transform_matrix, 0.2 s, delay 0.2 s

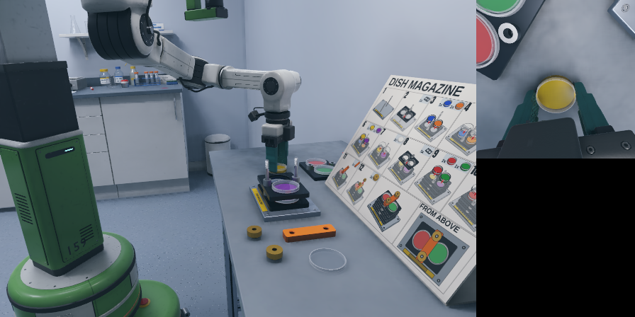R 567 284 20, 0 0 -100, -7 -100 0, 52. Base. Camera 922 -524 333, -49 81 -31, 86 50 -4
matrix: 0.998 -0.068 -0.002 0.567 -0.068 -0.998 -0.004 0.284 -0.001 0.004 -1.000 0.020; gripper: 0.052
base: 0.000 0.000 0.000

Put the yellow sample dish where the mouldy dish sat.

matrix: 0.986 -0.164 -0.002 0.574 -0.164 -0.986 -0.004 0.266 -0.001 0.004 -1.000 0.049; gripper: 0.049
